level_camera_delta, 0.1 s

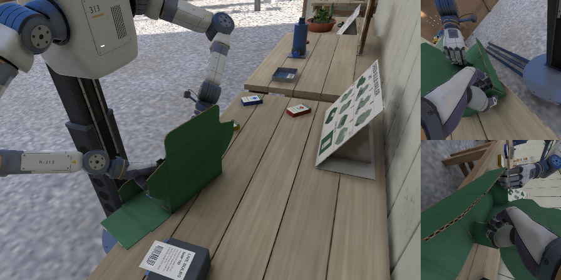R -198 628 617, 56 74 -37, 58 -2 82, 0, tips 22 49 119, 24 60 126, 5 55 124, -12 52 121, -28 55 109. L -117 635 847, 0 100 1, 67 -1 74, 16, tips 16 -34 122, 21 -65 124, 4 -66 124, -12 -69 121, -27 -67 109. Base. Camera 688, -4 58 82, 100 7 0

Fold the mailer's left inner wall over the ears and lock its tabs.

R500500500500500500500t498524486i496477489m500492496r500498499 L502500501500500500484t500488496i499511497m500505499r500501500l500503500 B500500500
